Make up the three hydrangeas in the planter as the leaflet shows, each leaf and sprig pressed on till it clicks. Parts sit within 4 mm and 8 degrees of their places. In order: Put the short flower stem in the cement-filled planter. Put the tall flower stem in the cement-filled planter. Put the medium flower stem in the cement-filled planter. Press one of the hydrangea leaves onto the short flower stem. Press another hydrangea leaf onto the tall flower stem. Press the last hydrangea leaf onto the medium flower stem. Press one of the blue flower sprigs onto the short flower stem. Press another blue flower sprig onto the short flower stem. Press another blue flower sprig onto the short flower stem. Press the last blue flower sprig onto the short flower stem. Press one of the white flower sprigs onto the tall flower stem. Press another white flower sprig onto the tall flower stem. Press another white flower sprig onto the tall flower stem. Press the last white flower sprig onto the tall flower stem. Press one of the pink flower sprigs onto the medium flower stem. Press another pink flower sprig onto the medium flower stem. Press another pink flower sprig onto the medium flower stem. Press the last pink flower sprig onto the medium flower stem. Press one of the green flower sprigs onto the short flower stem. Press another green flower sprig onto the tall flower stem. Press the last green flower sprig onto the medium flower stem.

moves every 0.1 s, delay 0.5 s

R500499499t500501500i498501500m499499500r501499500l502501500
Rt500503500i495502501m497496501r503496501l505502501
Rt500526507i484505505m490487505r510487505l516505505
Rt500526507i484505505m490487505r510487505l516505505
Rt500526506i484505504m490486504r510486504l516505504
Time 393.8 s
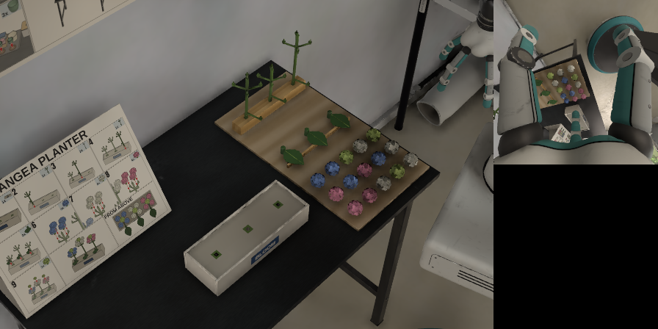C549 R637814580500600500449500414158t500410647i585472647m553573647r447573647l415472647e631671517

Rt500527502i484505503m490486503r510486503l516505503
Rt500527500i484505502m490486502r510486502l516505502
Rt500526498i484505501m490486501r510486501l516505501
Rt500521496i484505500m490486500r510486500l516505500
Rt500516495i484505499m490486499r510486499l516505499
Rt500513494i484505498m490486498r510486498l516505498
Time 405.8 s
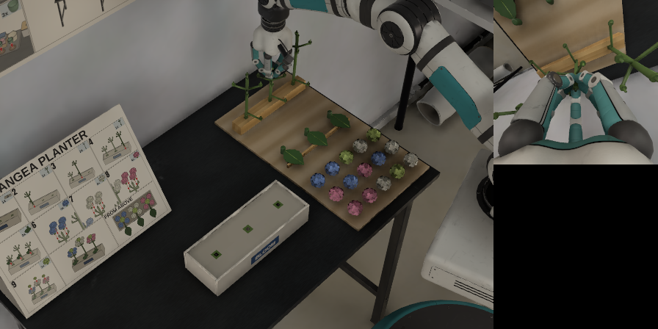C549 R523851625500600500417500556006t500489647i510497648m507509648r493509648l490497648e586754552

Rr510486489l516505489
Rt500510494i484506489
Ri484505489
R501493499
R502483499
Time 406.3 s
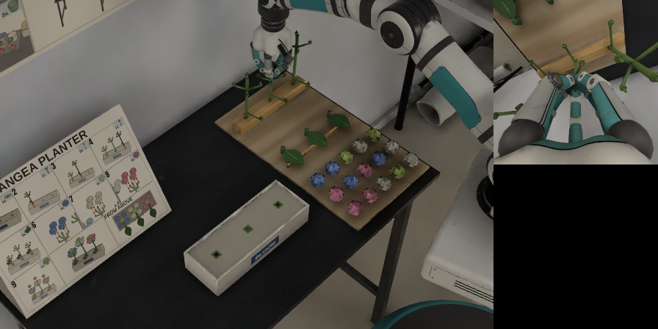C549 R523851625500600500417500556003t500491647i509497648m506507647r495507647l491497648e586754552

R502475499
R502473499
R501479499
R501490499
hold
hold
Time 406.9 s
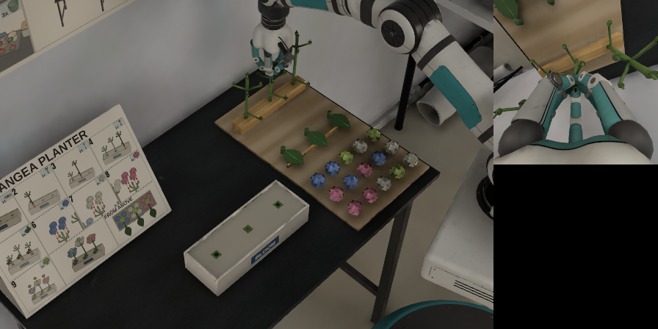C549 R523848625500600500417500556003t500491646i509497647m506508647r495508647l491497647e587753552

R501492496
R501485490
R502486476500501500500
R503493461
R503495451
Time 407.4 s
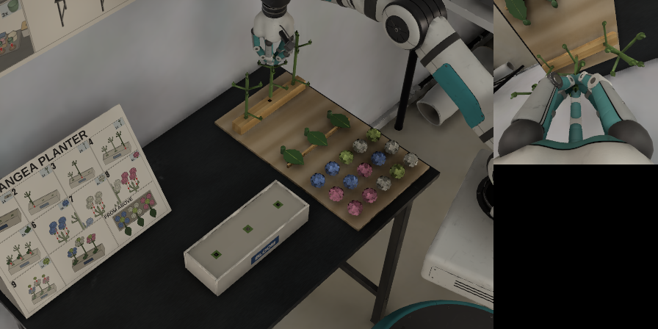C549 R523840625500600500417500556003t500491646i509497647m506508647r495508647l491497647e588749551

R503494447
R503494446499501499500
R502494445
R499495446
R496494446500501500500
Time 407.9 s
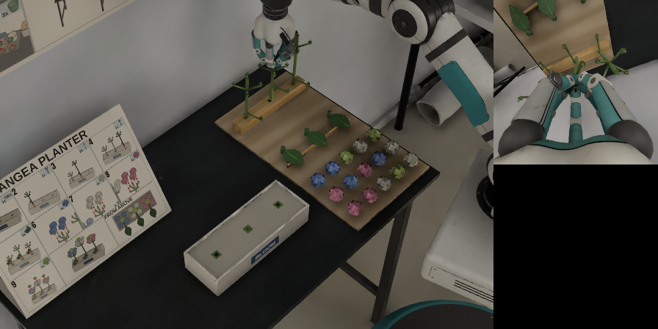C549 R524836613500600500418500557003t500491646i509497647m506508647r495508647l491497647e591736541

R493494447
R491493447
R487493448499501500500
R485493449
R482494450
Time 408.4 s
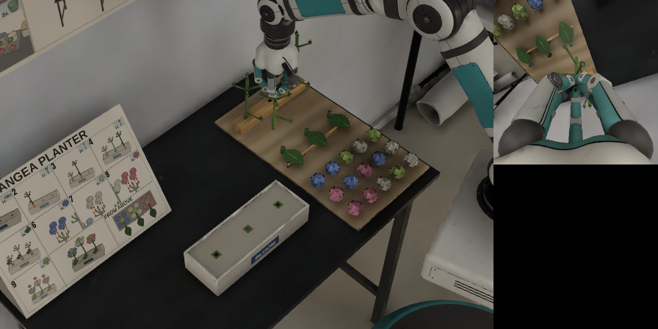C549 R523833587500600500418500557003t500491646i509497647m506507647r495508647l491497647e594725529

R480493451499500499500
R479493452499501499500
R479493452
R479493451
R479493451
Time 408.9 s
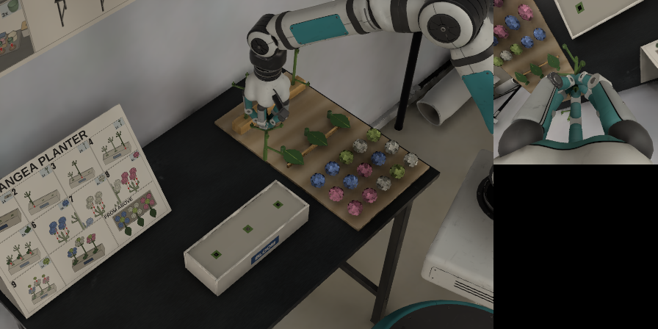C549 R516830558500600500419500559003t500491646i509497647m506507647r495508647l491497647e595718516

R479493452499501500500
R478493452
R478495452499501500500
R480498454t500509495i484506489m491487490r510485488l516504489
R484508462
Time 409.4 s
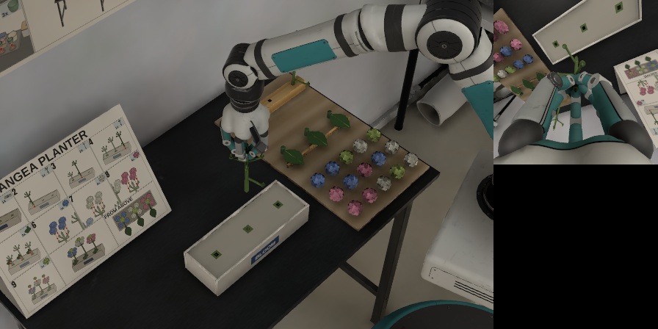C549 R504827532502600500420501560003t500491646i509497647m506507647r495508647l491497647e591718506

R489519473
R495525486
R498524494
R501514499
hold
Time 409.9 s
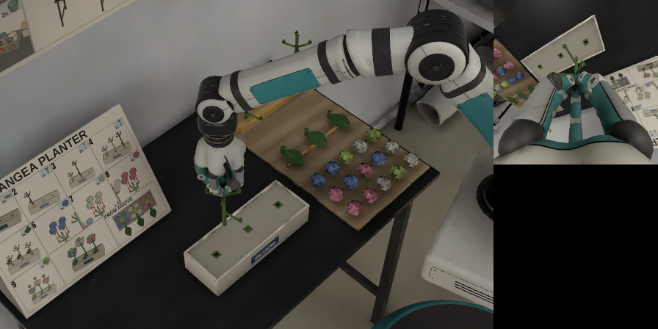C549 R491825504502600499421502561003t500491646i509497647m506507647r495507647l491497647e582723496

R502499501
hold
hold
hold
R501498501
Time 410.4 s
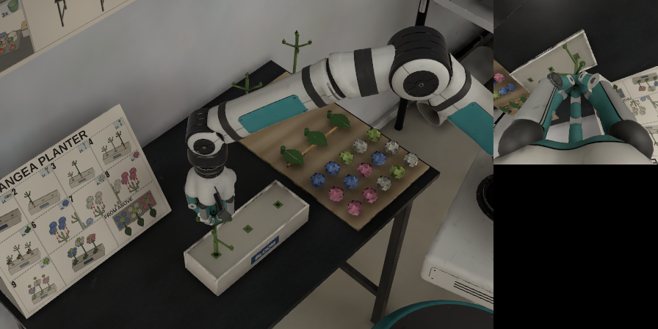C549 R488836498502600499421503561003t500491646i509497647m506507647r495507647l491497647e578727495

hold
hold
R502499501
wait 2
R501501501
R501504501499500500500
R501505501
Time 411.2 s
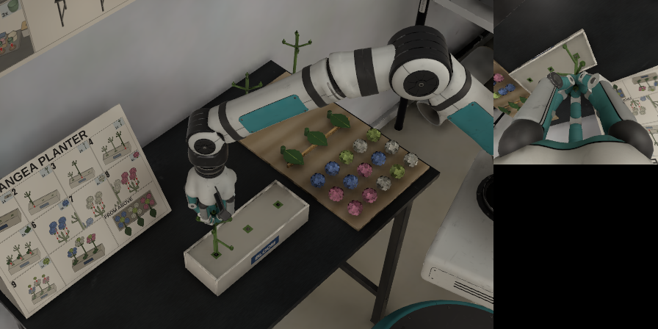C549 R488836499502600499421502561003t500491646i509497647m506507647r495507647l491497647e578727495

R501504501
R502503500
R502503500
R501502500499499500500
hold
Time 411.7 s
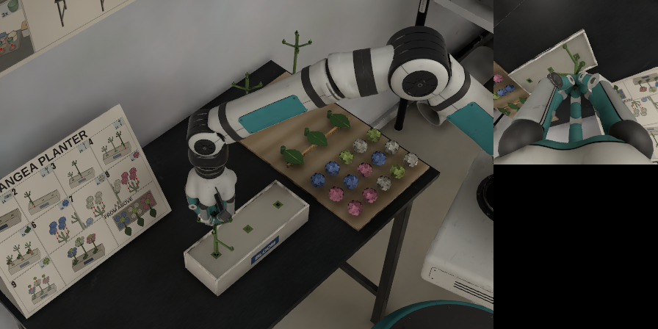C549 R488837499502600498421503561003t500491646i509497647m506507647r495507647l491497647e577728495

hold
hold
R502506500
R502513500
R501517501
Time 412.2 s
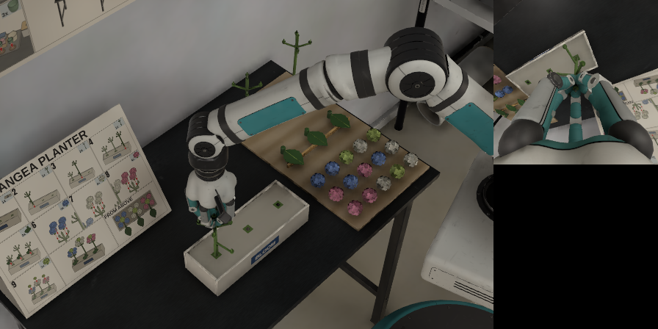C549 R488839499502600497420504560003t500491646i509497647m506507647r495507647l491497647e577728495

R501516501
R502514500
R502509500
R501503500
hold
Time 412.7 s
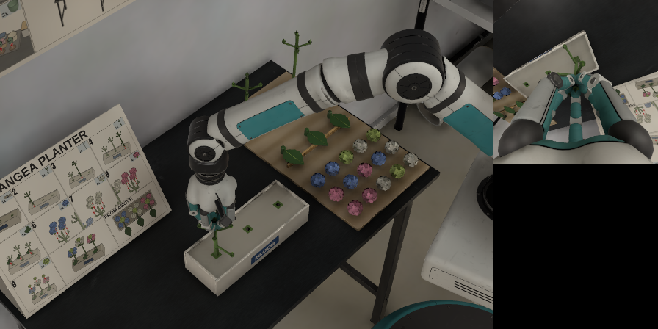C549 R488843499503600497420504560003t500491646i509497647m506507647r495507647l491497647e575730495

hold
Rt500505498i491503495m495494496r505493495l508502496
Rt500499500i499500500m500499500r500499500l501500500
Ri501500500m500501500r500501500l499500500
Rm501500500
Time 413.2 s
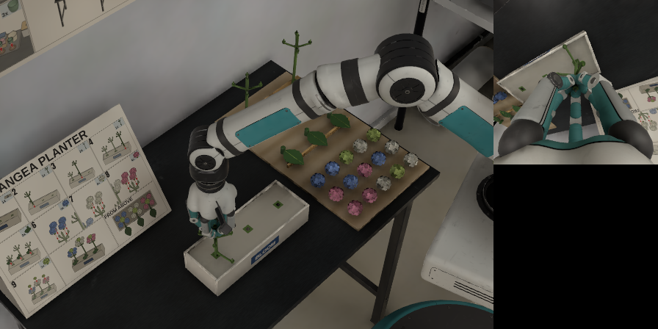C549 R488849499502600497420504560005t500490647i510497648m506508647r494508648l490497648e573732496

Rt500499499i501500499m500501499r500501499l499500499
Rm501501499r499501499
Rt500495500i505498499m503504499r497504499l495498499
Rt500490500i509497499m505508499r494508499l492497499
Ri509497500m506508500l491497500
Rt500494500m504505500l494498500
Rm502502501r498502501
Ri501500500
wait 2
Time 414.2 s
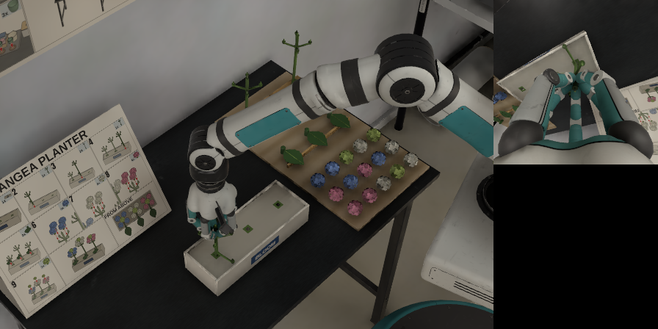C549 R488849499502600497420504560014t500485646i514496646m509512646r491512646l486496646e573732496

hold
R501488501
R503478502
R509475509
R518481518
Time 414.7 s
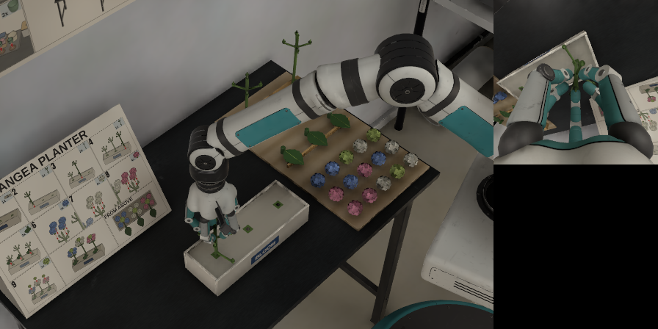C549 R488849499502600497420504560026t500479646i520494647m513517647r487517647l480494646e573732496

R526487529
R533491536501499500500
R535492539
R535492540500499501500
R532493542500499500500
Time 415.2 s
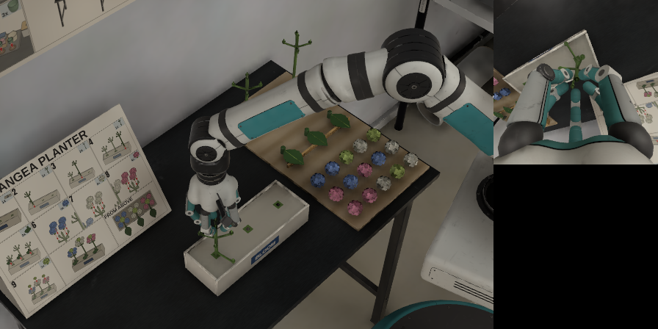C549 R490841501502600497420503560026t500479646i520494647m513517647r487517647l480494646e578727497

R529493545
R525493547501499500500
R522493548
R519493549501499500500
R516493551
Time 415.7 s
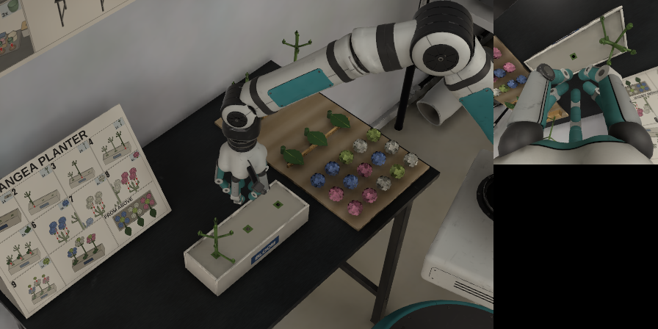C549 R506837518501600498419502559026t500479646i520494647m513517647r487517647l480494646e589719502

R513494552500499500500
R511494552500498500500
R511494552
R512493551501499500500
R512494551
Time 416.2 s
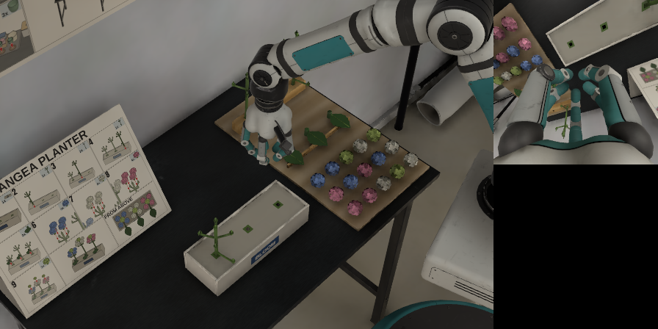C549 R519834543501600498418502558026t500479646i520494647m513517647r487517647l480494646e596716510

R511494552501499500500
R511494552501499500500
R511494551
R512494551501499501500
R512494551
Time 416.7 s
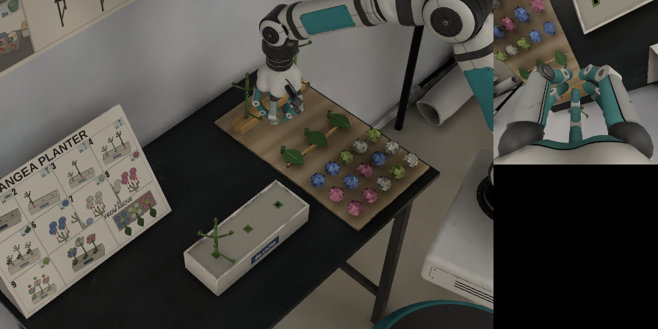C549 R525831571501600498417502556026t500479646i520494647m513517647r487517647l480494646e597719521

R512494551501499500500
R511494551501499500500
R511494551
R511494551501499501500
R511494548
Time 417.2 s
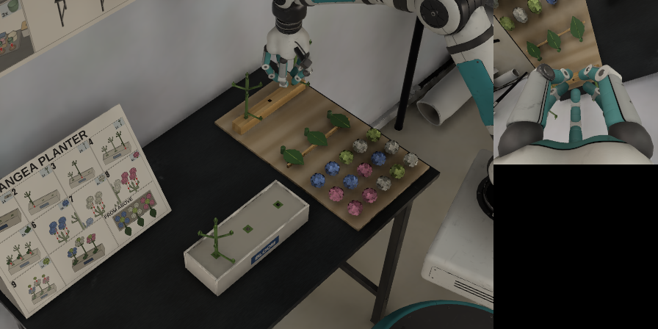C549 R531828598501600498416501554026t500479646i520494647m513517647r487517647l480494646e597725533

R510496542501499500500
R507502529
R504508516
R501506506
hold
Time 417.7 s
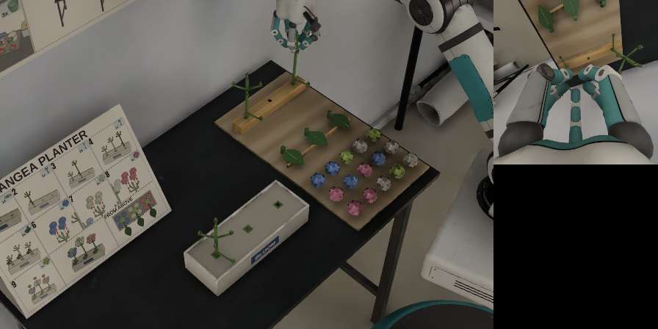C549 R537825626500600499415500553026t500479646i520494647m513517647r487517647l480494646e597737548

hold
hold
hold
hold
R500499497
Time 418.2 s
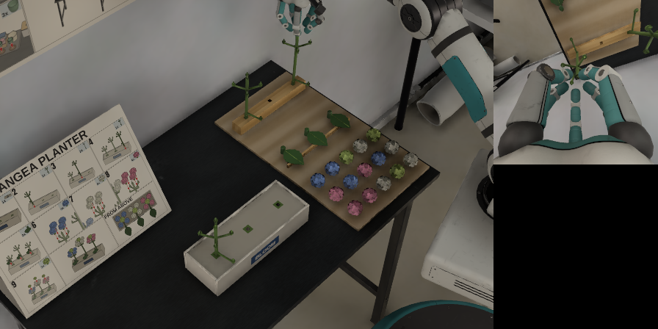C549 R540827640500600499415500552026t500479646i520494647m513517647r487517647l480494646e596749556

hold
hold
hold
R500509500
R499519500500499500500
R499522499
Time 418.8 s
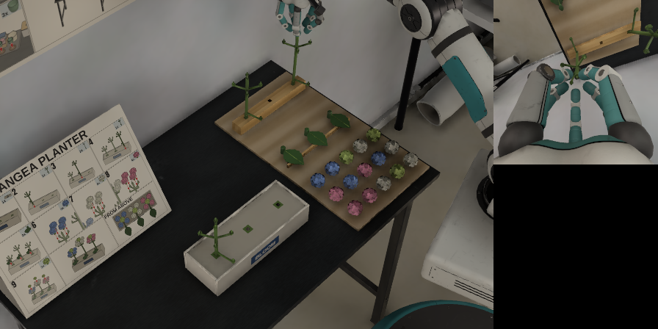C549 R540827640500600500415500552026t500479646i520494647m513517647r487517647l480494646e596748556

R499517499
R501510499
R501503499
hold
hold
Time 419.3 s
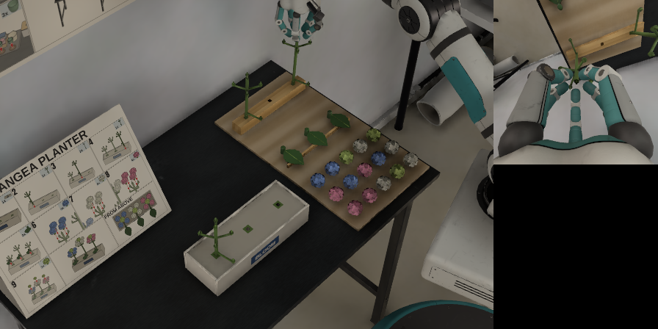C549 R540833640500600500414500551026t500479646i520494647m513517647r487517647l480494646e595751557

Rt500503500i497501500m497497500r503497500l503501500
Rt500504500i495501500m497496500r504496500l504501500
Rt500504500m497496500r504495500
Rt500504501i495501500m496495500r504495500l504501501
Rt500504501i495502500m497495500r503495500l504502501
Rt500505500i495502500m496495499r503495499l505502500
Rt500506499i495502499m496495499r504495499l506502499
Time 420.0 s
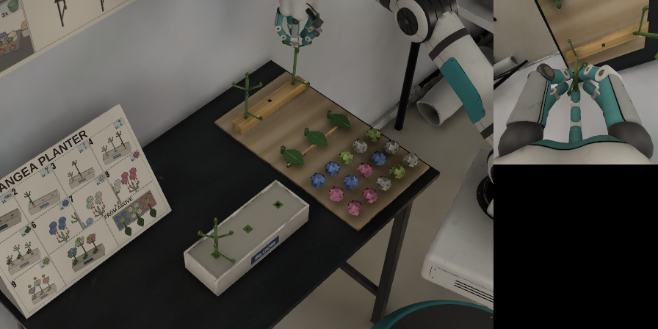C549 R540836640500600500414500551024t500480646i519494647m512516647r488516647l481494646e595751557

Rt500506499i494502499m496495499r504495499l506502499
Rt500505500i494502500m496495501r504495502l506502500
Rt500500499i499501500m499498500r502497501l507502500
Rt500503498i496501497m497496497r503495496l504501497
Rt500507495i490503493m493491492r507490490l509503493
